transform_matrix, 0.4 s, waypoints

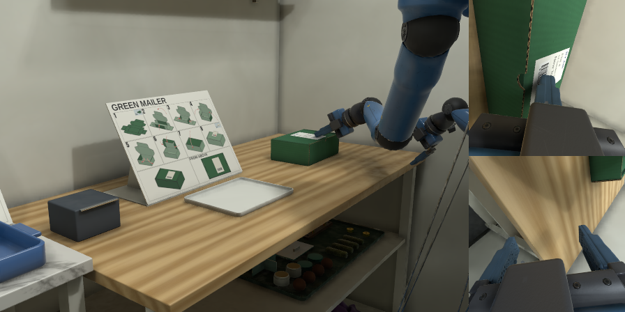R 409 -238 881, 71 0 -70, 70 0 71, 94. L 685 -95 911, 83 25 -49, 47 14 87, 0. Base. Camera -536 1201 1255, 78 -58 -24, -60 -80 0
right matrix: 0.002 0.702 0.712 0.409 1.000 0.002 -0.005 -0.238 -0.005 0.712 -0.702 0.881; gripper: 0.094
left matrix: -0.288 0.473 0.832 0.685 0.958 0.143 0.250 -0.095 0.000 0.869 -0.495 0.911; gripper: 0.000
base: 0.000 0.000 0.000

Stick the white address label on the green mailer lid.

right matrix: 0.002 0.704 0.710 0.410 1.000 0.002 -0.005 -0.238 -0.005 0.710 -0.704 0.881
left matrix: -0.289 0.481 0.828 0.719 0.957 0.144 0.250 -0.085 0.001 0.865 -0.502 0.916
